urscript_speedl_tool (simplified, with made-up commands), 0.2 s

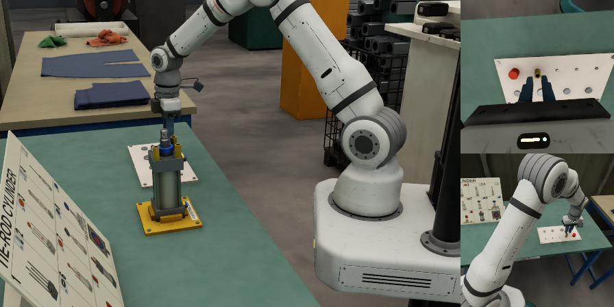R -168 510 1333, -1 100 0, 34 0 -94, 16. Base. Camera 573, 0 39 92, 100 -1 0

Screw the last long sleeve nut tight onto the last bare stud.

speedl(in_tool([0.001, -0.002, 0.003, 0.00, 0.00, 0.00]), a=5)
rq_move(201)
set_base([0.000, 0.000, 0.00])
